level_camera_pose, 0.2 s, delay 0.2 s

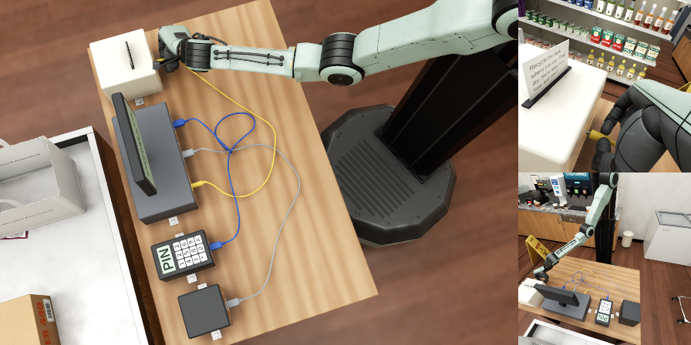R -262 1383 694, -33 94 -9, -26 0 97, 1, tips 22 39 129, 25 64 132, 8 54 75, -14 51 68. Base. Camera 1423, 0 97 25, 100 0 0
R434846424467594491474500597001t500500500i500500500m500500500r500500500 B500500500

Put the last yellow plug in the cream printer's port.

R431846422467594491474500596000t503526485i506475479
